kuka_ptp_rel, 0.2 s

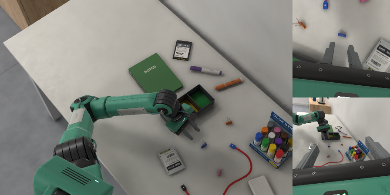R joints 51 19 -11 96 -77 86 -58, 611 -95 371, -2 99 -16, 93 8 35, 110. L joints 6 50 0 126 -117 88 -30, 498 345 79, 39 -29 -87, -83 -52 -20, 31. Torso joints 522. Camera 242 -455 1760, 6 51 -86, 96 -26 -9

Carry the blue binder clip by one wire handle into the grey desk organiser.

R: PTP_REL {A1 -0.02, A2 0.01, A3 0.01, A4 0.10, A5 0.00, A6 -0.01, A7 0.05}
L: PTP_REL {A1 1.28, A2 -1.70, A3 -3.51, A4 -2.58, A5 -2.57, A6 -1.86, A7 -1.17}
L: GRIP(26.0)
